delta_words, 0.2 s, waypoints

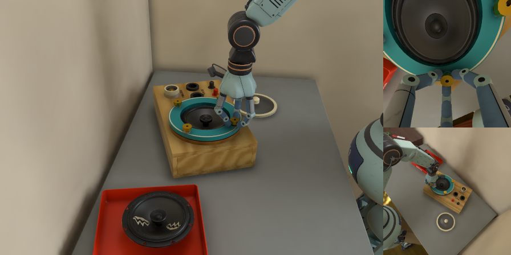R 120 554 823, 0 100 0, 96 0 27, 20, tips 0 -18 147, 16 9 146, -16 8 146. Base. Camera 688, 0 58 82, 100 -1 0

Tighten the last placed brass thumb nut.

R right 0 ccw 27 open 6t500497500i504502500m497503500 B500500500
